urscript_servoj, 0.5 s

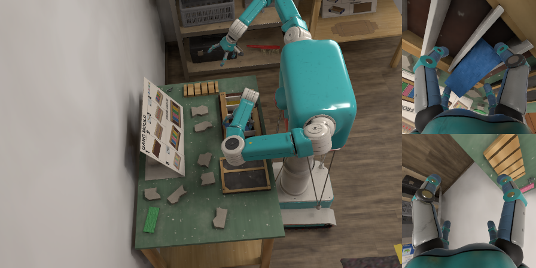R joints 45 98 -47 135 67 -72 56, 399 -414 142, 43 -16 -89, 90 8 42, 123, tips 0 -68 124, 68 0 124, 0 68 123, -68 0 124. L joints 79 18 -79 114 -119 96 -75, 337 -4 52, 28 3 -96, -96 8 -28, 114, tips 0 63 123, 54 0 124, 0 -64 123, -54 0 124. Torso joints 444. Base. Camera 348 1031 1509, 9 -56 -82, -99 -1 -11
servoj([0.7859, 1.7067, -0.8136, 2.3582, 1.1639, -1.2641, 0.9736]) # right
rq_move(7) # right
set_thumb([0.000, -0.068, 0.124]) # right
set_index([0.068, 0.000, 0.124]) # right
set_middle([0.000, 0.068, 0.123]) # right
set_ring([-0.068, 0.000, 0.124]) # right
servoj([1.3725, 0.3099, -1.3776, 1.9850, -2.0685, 1.6752, -1.3004]) # left
rq_move(24) # left
set_thumb([0.000, 0.063, 0.123]) # left
set_index([0.054, 0.000, 0.124]) # left
set_middle([0.000, -0.064, 0.123]) # left
set_ring([-0.054, 0.000, 0.124]) # left
set_torso([0.444])
set_base([0.000, 0.000, 0.0000])

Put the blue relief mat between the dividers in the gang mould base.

rq_move(8) # right
set_ring([-0.067, 0.000, 0.124]) # right
servoj([1.3564, 0.3061, -1.4036, 1.9753, -2.0971, 1.6551, -1.3005]) # left
rq_move(54) # left
set_thumb([0.000, 0.057, 0.124]) # left
set_index([0.054, 0.000, 0.125]) # left
set_middle([0.001, -0.054, 0.125]) # left
